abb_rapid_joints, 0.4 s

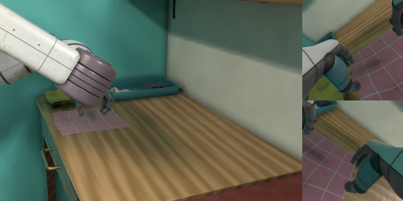R joints 67 13 -95 109 18 -92 93, 495 185 74, 0 -1 -100, 100 7 0, 62, tips 21 17 153, 30 99 154, 6 99 154. L joints -2 19 15 125 22 -78 2, 486 385 75, 1 1 -100, -100 -6 -1, 62, tips 21 -17 153, 30 -99 155, 6 -99 155. Torso joints 552. Base. Camera 288 -1158 543, 30 91 -30, 95 -31 1
T_ROB_R: MoveAbsJ [67.1,12.8,-94.9,109.0,18.3,-92.5,92.9], vmax, fine, tool0;
T_ROB_R: g_MoveTo 62.0;
T_ROB_R: Set_thumb [21.2,17.0,153.1];
T_ROB_R: Set_index [30.0,99.3,154.2];
T_ROB_R: Set_middle [6.0,99.4,154.3];
T_ROB_L: MoveAbsJ [-2.0,19.0,15.2,124.9,21.9,-77.7,2.0], vmax, fine, tool0;
T_ROB_L: g_MoveTo 61.9;
T_ROB_L: Set_thumb [21.2,-16.7,153.1];
T_ROB_L: Set_index [29.6,-98.9,154.9];
T_ROB_L: Set_middle [5.6,-99.3,154.6];
Set_torso [552.5];
Set_base [0.0,0.0,0.0];

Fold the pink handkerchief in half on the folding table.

T_ROB_R: MoveAbsJ [65.5,12.5,-97.1,105.1,16.0,-88.7,93.8], vmax, fine, tool0;
T_ROB_R: g_MoveTo 61.8;
T_ROB_R: Set_thumb [21.3,16.8,153.1];
T_ROB_R: Set_index [30.0,99.5,154.2];
T_ROB_L: MoveAbsJ [-3.3,17.7,14.3,121.0,20.8,-72.4,0.6], vmax, fine, tool0;
T_ROB_L: g_MoveTo 62.1;
T_ROB_L: Set_thumb [21.3,-16.6,153.1];
T_ROB_L: Set_index [29.6,-99.0,154.9];
Set_base [0.0,0.1,0.0];
